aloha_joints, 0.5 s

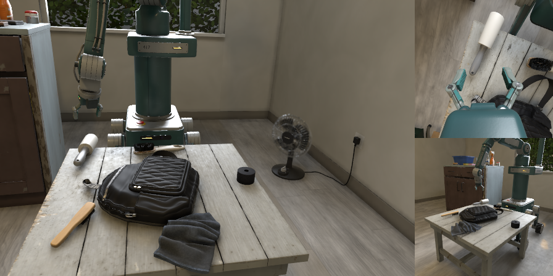R joints 23 71 87 -29 45 -20, 423 -241 595, -41 -20 -89, -38 92 -3, 62. Base. Camera 1498 -68 942, -90 21 -37, 20 98 5
[0.393, 1.239, 1.516, -0.506, 0.783, -0.348, 0.88, 0.000, 0.000, 0.000]

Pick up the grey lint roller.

[0.528, 1.417, 1.267, -0.242, 0.870, -0.264, 0.88, 0.000, 0.000, 0.000]
